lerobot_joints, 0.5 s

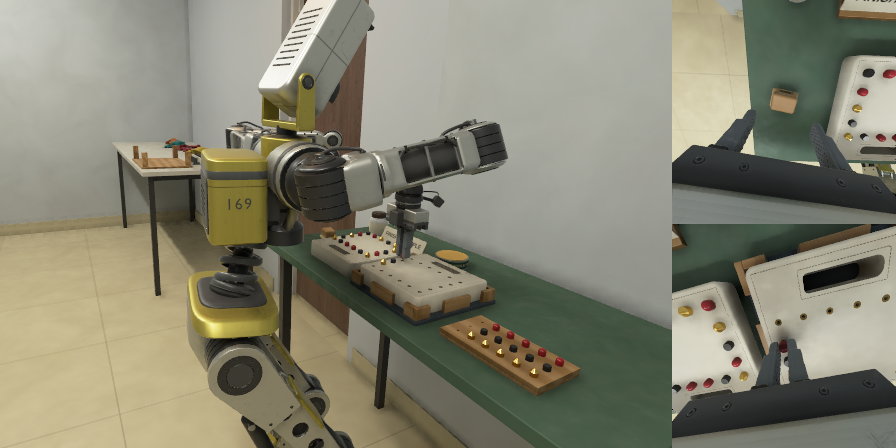R joints 104 4 -108 96 -77 72 -102, 367 52 69, 0 0 -100, 18 -98 0, 11. L joints 78 99 -75 119 93 -92 21, 303 436 109, 0 0 -100, 0 -100 0, 76. Torso joints 352. Base. Camera -187 -879 429, 35 90 -27, 93 -35 5
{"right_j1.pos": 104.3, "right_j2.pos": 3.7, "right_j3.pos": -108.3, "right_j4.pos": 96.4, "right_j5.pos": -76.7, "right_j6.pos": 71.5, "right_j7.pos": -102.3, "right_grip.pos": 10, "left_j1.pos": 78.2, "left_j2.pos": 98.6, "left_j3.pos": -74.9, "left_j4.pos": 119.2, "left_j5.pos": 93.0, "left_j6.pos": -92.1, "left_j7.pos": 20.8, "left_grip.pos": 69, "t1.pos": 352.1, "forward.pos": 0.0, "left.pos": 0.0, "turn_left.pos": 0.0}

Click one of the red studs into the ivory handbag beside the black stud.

{"right_j1.pos": 103.6, "right_j2.pos": 3.5, "right_j3.pos": -108.9, "right_j4.pos": 96.3, "right_j5.pos": -77.5, "right_j6.pos": 70.9, "right_j7.pos": -102.1, "right_grip.pos": 0, "left_j1.pos": 78.2, "left_j2.pos": 98.6, "left_j3.pos": -74.9, "left_j4.pos": 119.2, "left_j5.pos": 93.0, "left_j6.pos": -92.1, "left_j7.pos": 20.8, "left_grip.pos": 69, "t1.pos": 352.1, "forward.pos": 0.1, "left.pos": 0.0, "turn_left.pos": 0.0}
